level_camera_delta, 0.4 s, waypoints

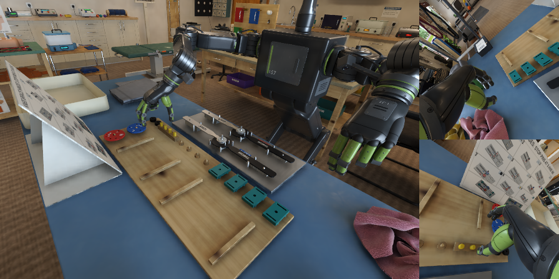R -170 357 662, -2 100 0, -92 -1 -39, 82, tips 15 -2 125, 24 95 126, 7 95 125, -10 40 66, -21 39 60. L 280 259 328, 1 100 -1, 75 0 66, 24, tips 15 -27 125, 24 -67 125, 6 -67 125, -10 -40 66, -21 -39 60. Base. Camera 440, 2 55 84, 100 -4 0

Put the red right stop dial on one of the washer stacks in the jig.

R347517484499521501499t500500500i500500500m500500500r500500500l500500500 L500500500500500500501t500501500i500500499m500500500r500501500l501500500
